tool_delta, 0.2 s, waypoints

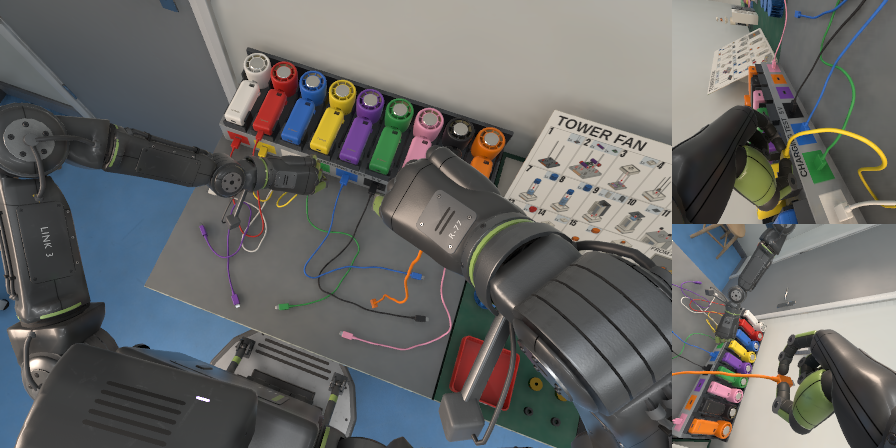R 97 405 153, 28 85 45, -84 -1 54, 1, tips 17 35 107, 24 57 107, 7 45 63, -10 43 56, -22 42 51. L -49 854 405, 27 71 65, -93 3 36, 3, tips 18 -34 106, 19 -58 107, 7 -45 63, -10 -43 56, -22 -42 51. Base. Camera 951, 1 95 32, 100 -1 0

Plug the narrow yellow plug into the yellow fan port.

R500500500500500500501t503511495i497488491m500499500r500500500l501499501 L500500500500500500497t500497499i501504498m500500500r500500500l501501501 B500500500
